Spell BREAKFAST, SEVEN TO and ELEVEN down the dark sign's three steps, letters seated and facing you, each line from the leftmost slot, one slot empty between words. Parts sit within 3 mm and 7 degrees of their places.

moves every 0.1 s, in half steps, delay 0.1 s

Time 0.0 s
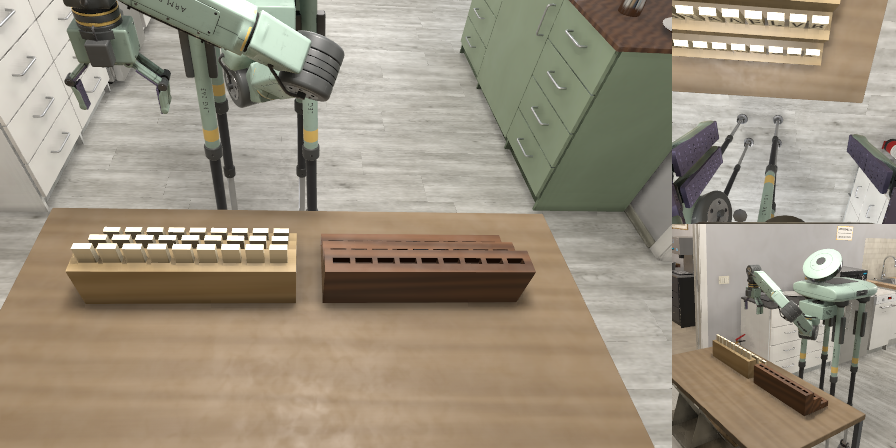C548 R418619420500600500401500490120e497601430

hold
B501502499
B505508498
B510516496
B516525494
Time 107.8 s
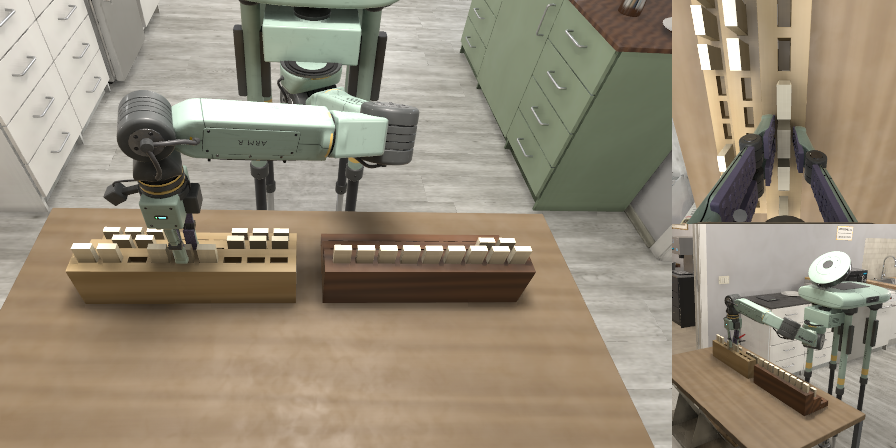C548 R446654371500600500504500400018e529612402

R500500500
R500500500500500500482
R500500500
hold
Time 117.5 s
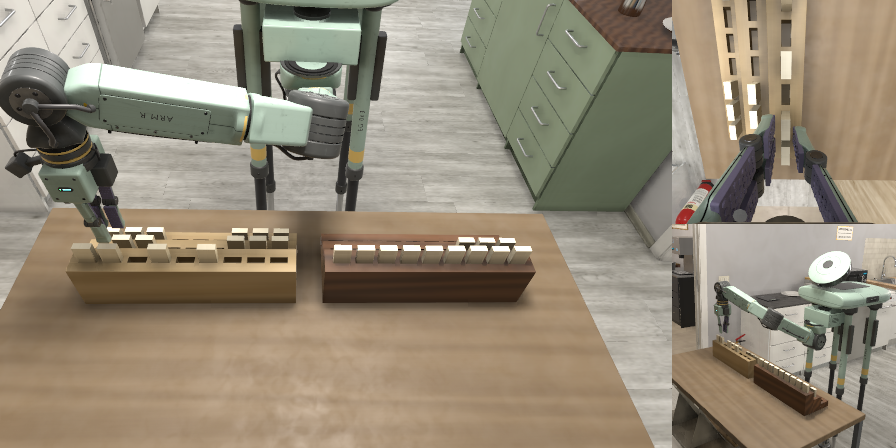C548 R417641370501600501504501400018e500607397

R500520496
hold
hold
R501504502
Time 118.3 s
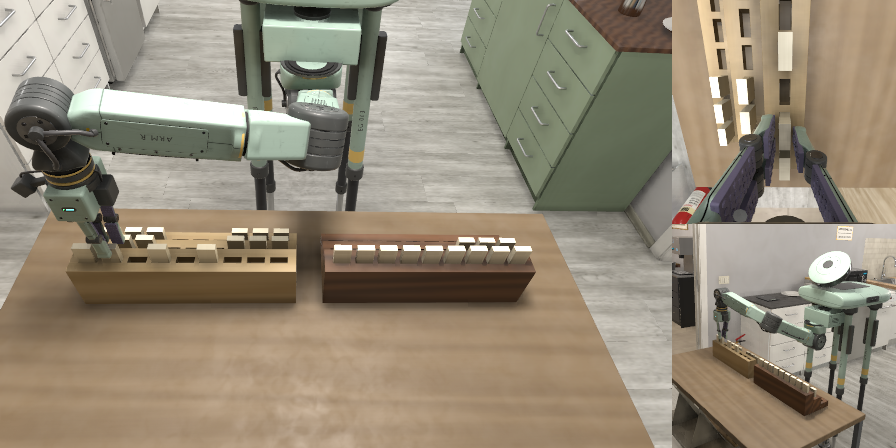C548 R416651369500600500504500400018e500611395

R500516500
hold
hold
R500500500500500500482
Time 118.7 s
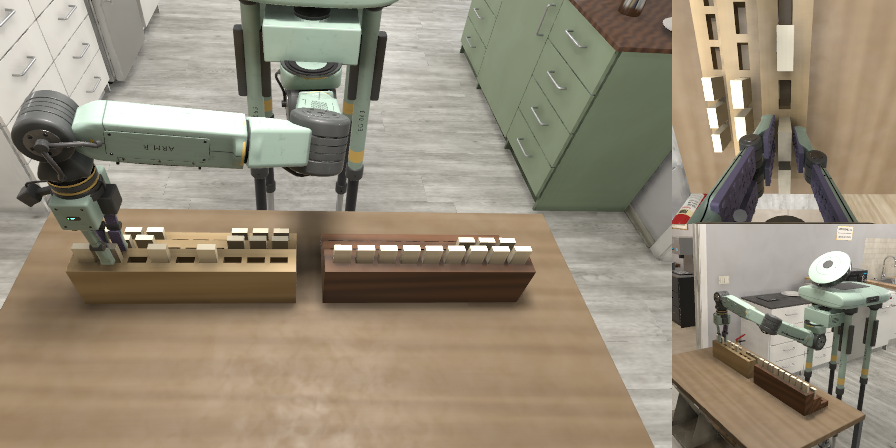C548 R416654369500600500504500400018e501613395

hold
R500500500
hold
hold
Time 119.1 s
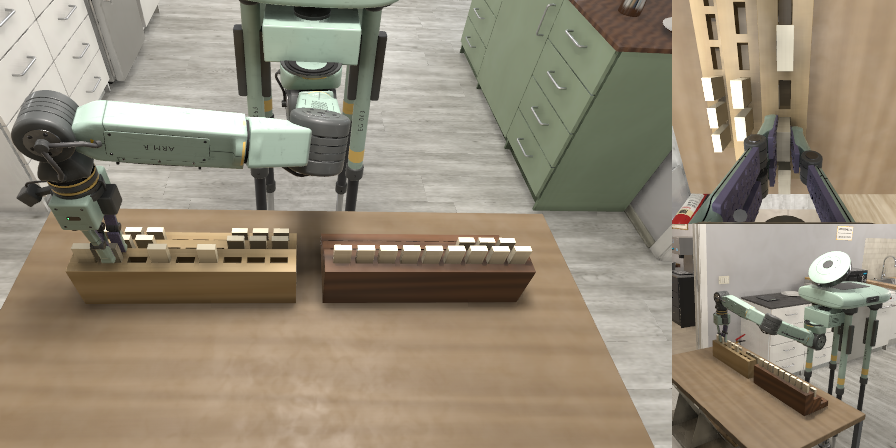C548 R416654369500600500504500400012e501613395

hold
R500496500
R500482500
R500464500
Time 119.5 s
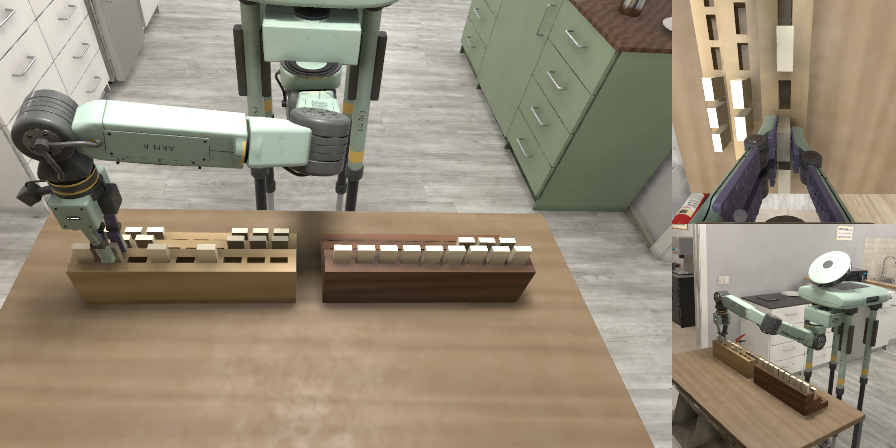C548 R416654369500600500504500400011e501613395

R500450500
R503442501
R514428501
R532424505
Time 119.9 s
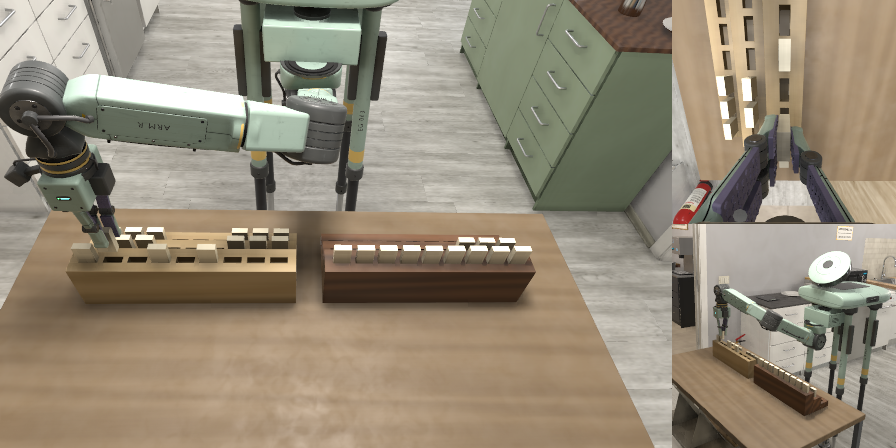C548 R417642369500600500504500400011e499609396

R567442509
R595472512
R614496513
R615510515
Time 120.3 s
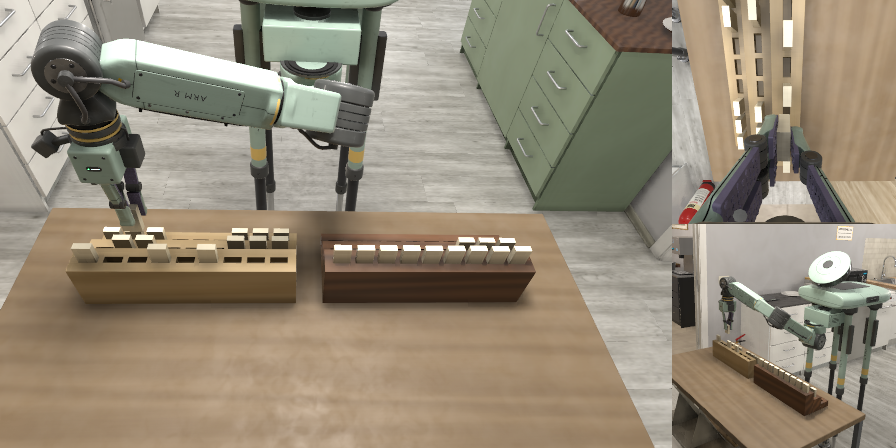C548 R432632371500600499504499400011e509603400

R615516515
R615516515
R612514514
R615516515
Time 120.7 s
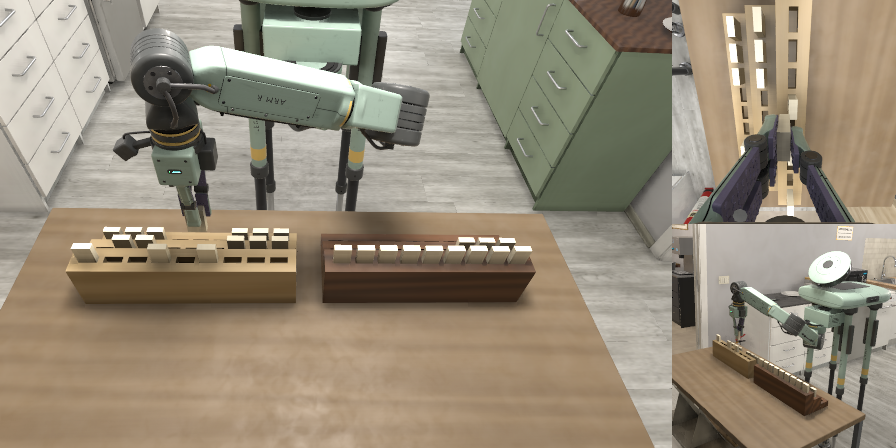C548 R457635375500600499504499400011e532606406

R614516513
R615516515
R615516515e584512570
R612516514e576508577
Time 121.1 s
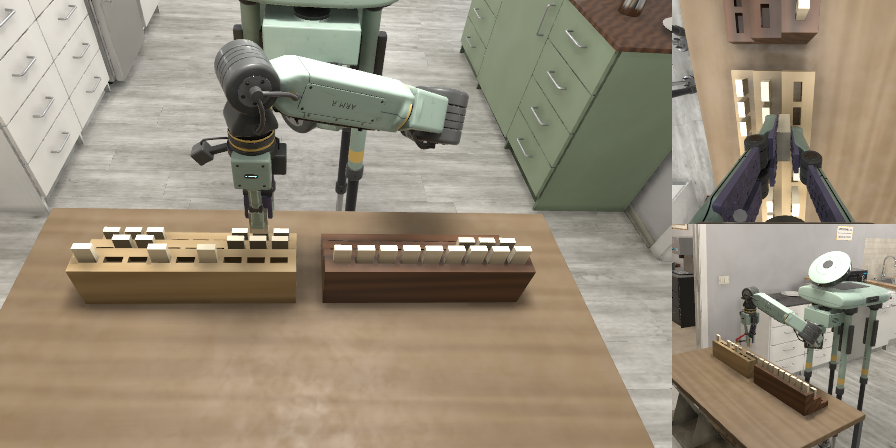C548 R481638378499600500504500400011e552612416

R612514514e567504582
R612514514e562504585
R615514515e554498591
R612514514e544498590
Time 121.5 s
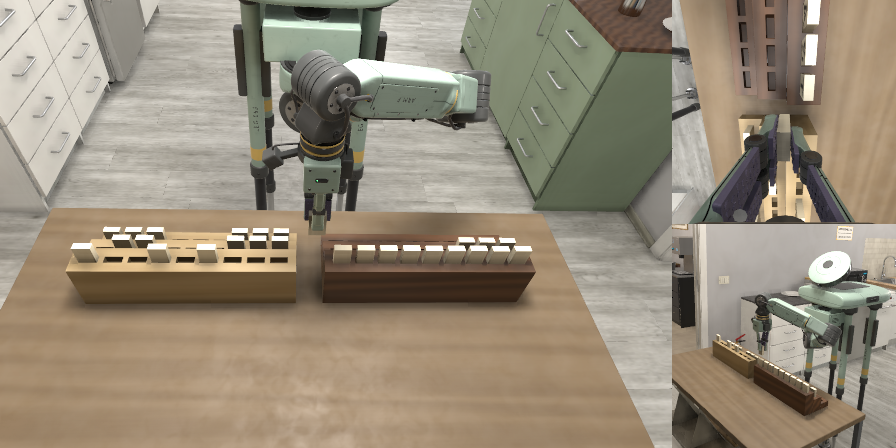C548 R505641381500600500504500400011e567614434

R611514515e540510581
R613514516e533502585
R614514513e527504579
R612514514e518500575
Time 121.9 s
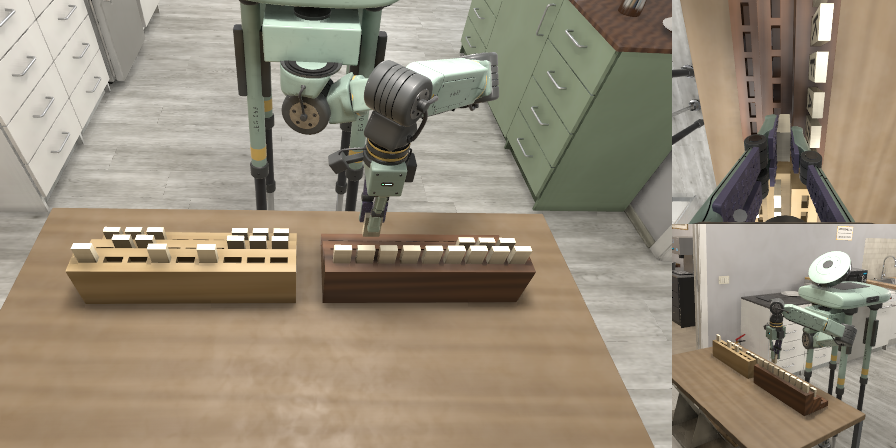C548 R530644384500600500504500400011e576615452

R612516514e513500570
R612518514e514510559
R602528512e514520547
R591544512e507508546
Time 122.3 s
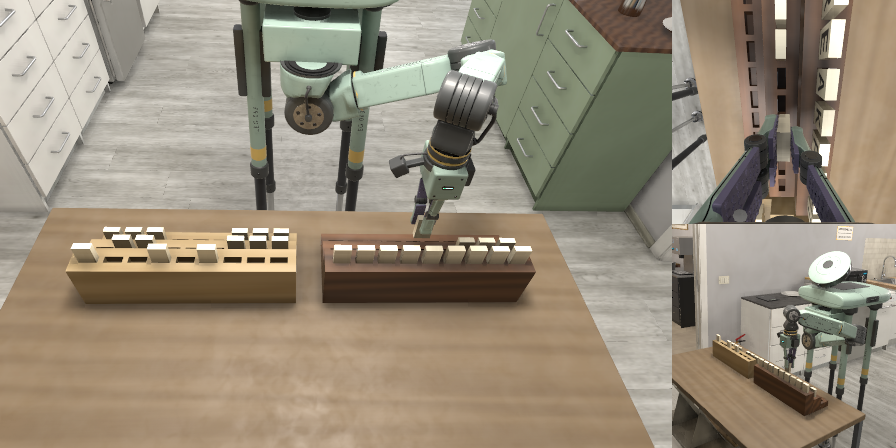C548 R553648387500600500504500400011e579616467

R554544507e503500535
R523536504
R504522498
R499510498
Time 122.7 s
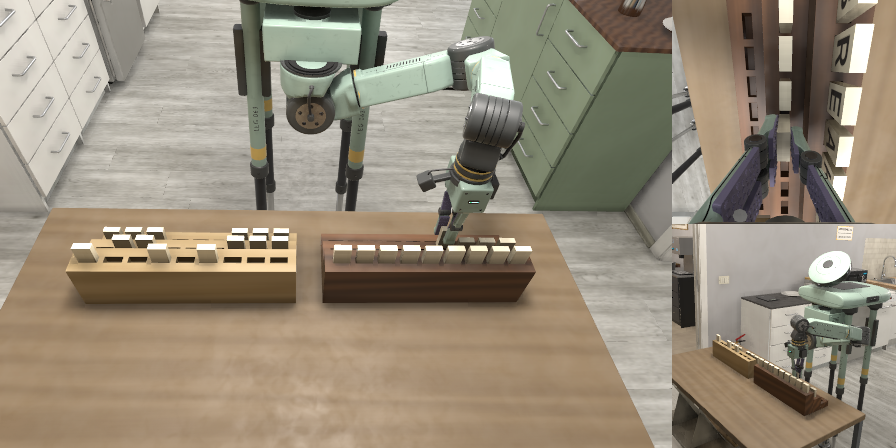C548 R563657388500600500504500400011e581618474

hold
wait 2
R500500500
R500502500
R500508500
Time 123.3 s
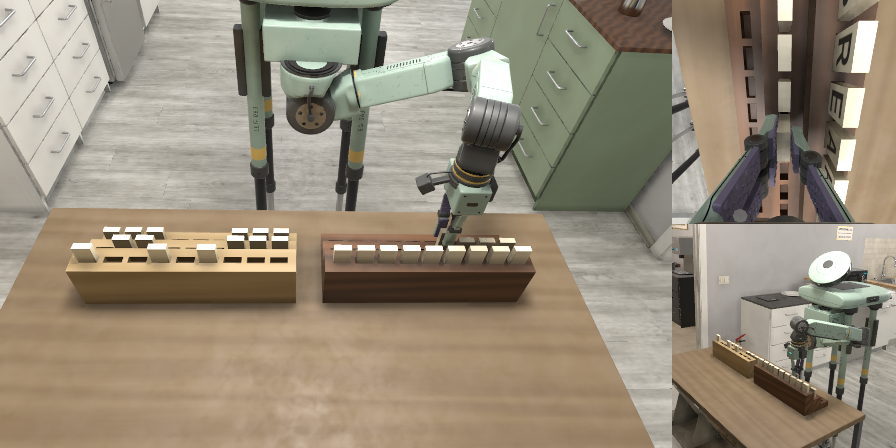C548 R563657388500600500504500400011e581618474

R500512500
R500512500
R500510500
R500510500
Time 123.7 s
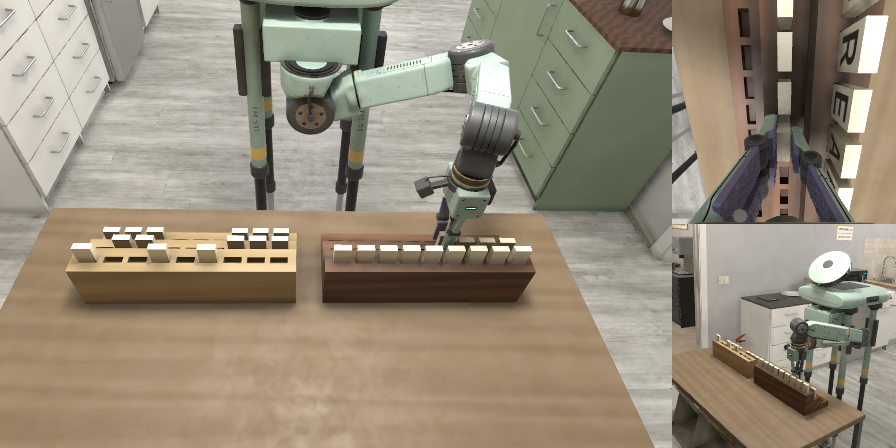C548 R563659388500600500504500400011e581619474

R500512500
R500512500
R500512500
R500512500
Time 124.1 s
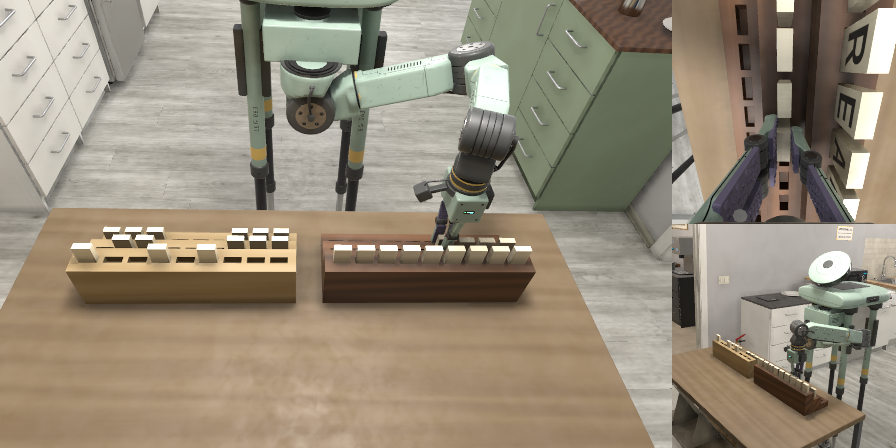C548 R563662388500600500504500400011e582621474

R500510500
hold
hold
R500502500500500500510
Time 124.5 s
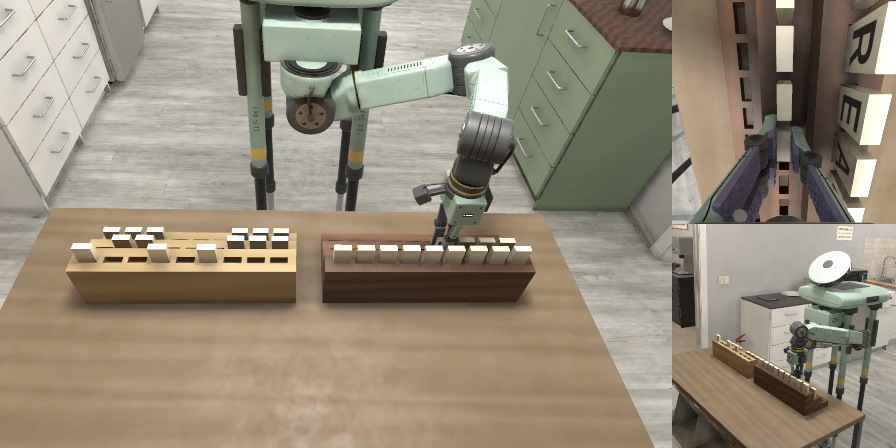C548 R563663388500600500504500400011e582621474

R500502500500500500507
hold
hold
R500494500
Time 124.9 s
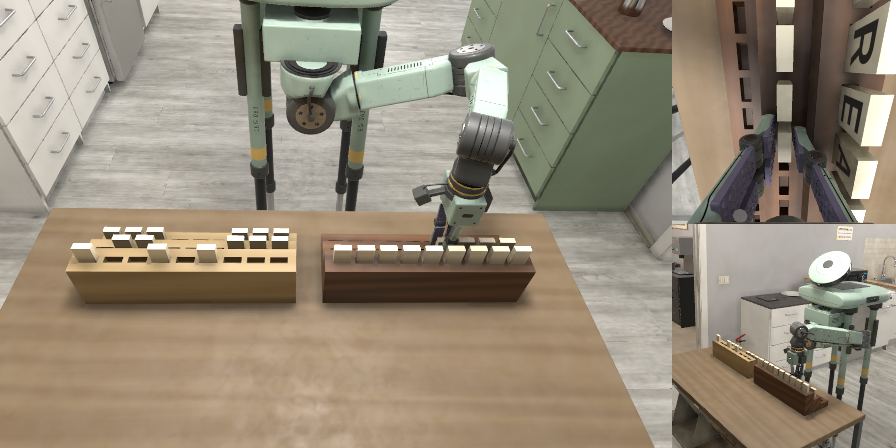C548 R563664388500600500504500400018e582622474

R500476500
R493452499
R473432496
R446426493
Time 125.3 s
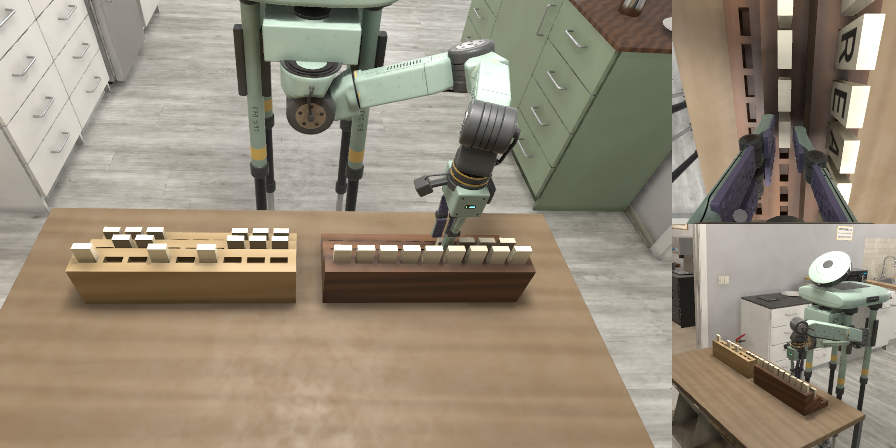C548 R562657388500600500504500400018e581619474

R417442490
R400466488e485476456
R390482487e488492445
R389490485e484492438
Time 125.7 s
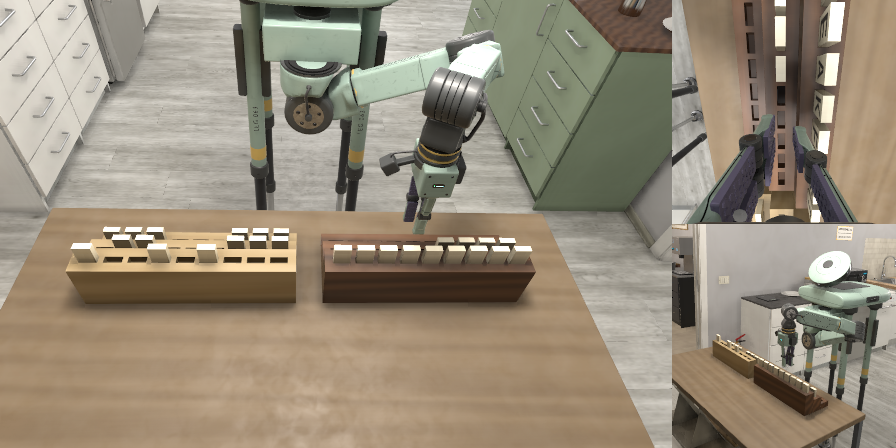C548 R544646386501600500504500400018e578611467

R388492486e477480442
R388492486
R392490486
R389490485e467490427
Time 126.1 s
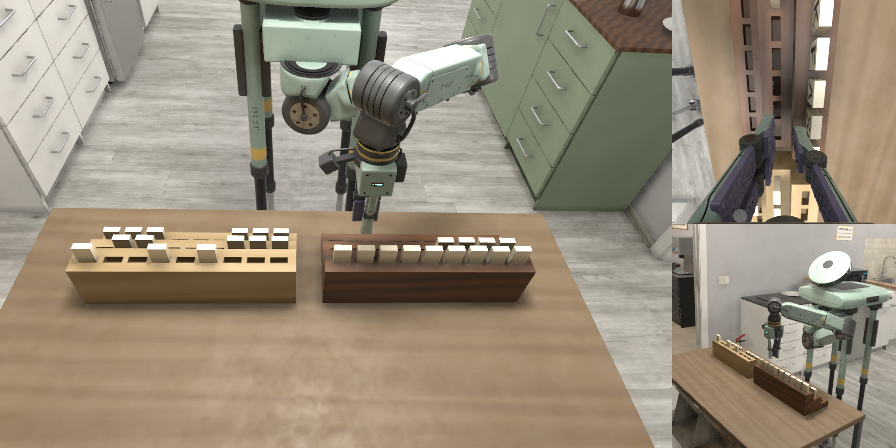C548 R520644383501600500504500400018e573607454

R389492485e464498422
R392492486e458496423
R390490487e452502417
R389490488e444498419
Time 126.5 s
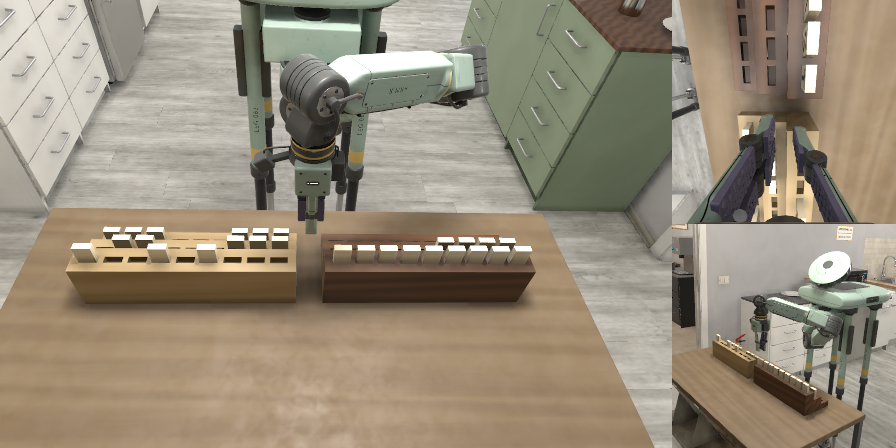C548 R497642380501600500504500400018e564605438

R388492486e436504416
R389492485e430502422
R392492486e423492435
R388490486e418500433
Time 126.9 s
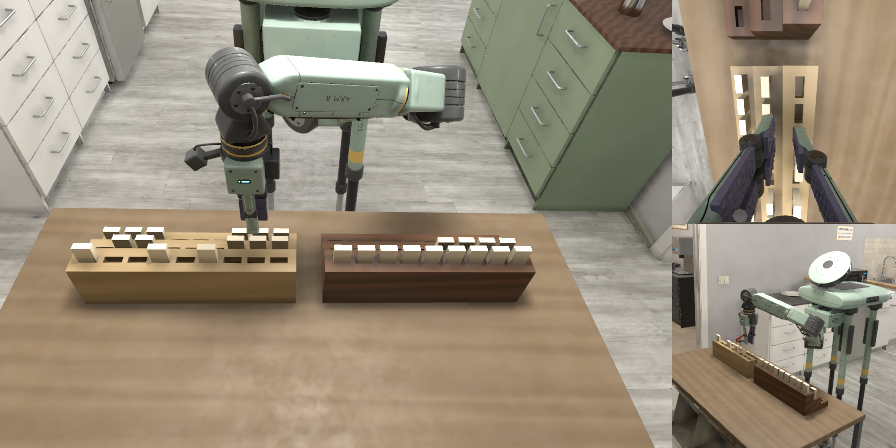C548 R473640377501600501504501400018e550605420

R388490486e412506434
R388492486e407500446
R388492486
R389490488
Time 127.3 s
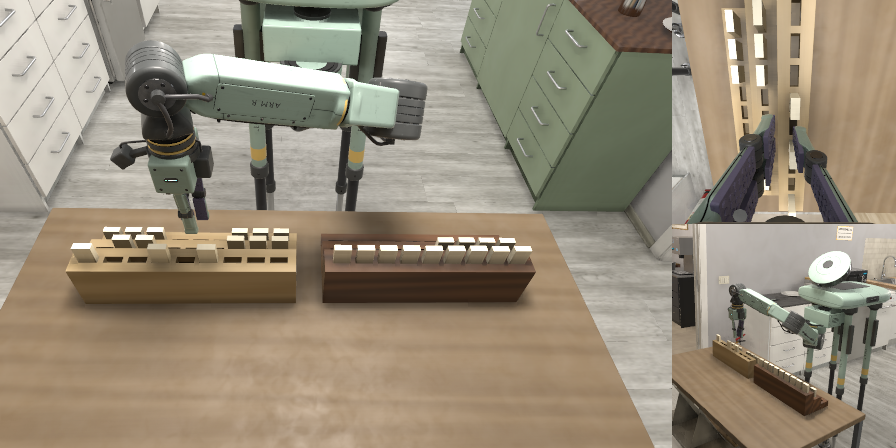C548 R449638374501600501504501400018e531604407

R392490486
R389492485
R391494484
R392502486
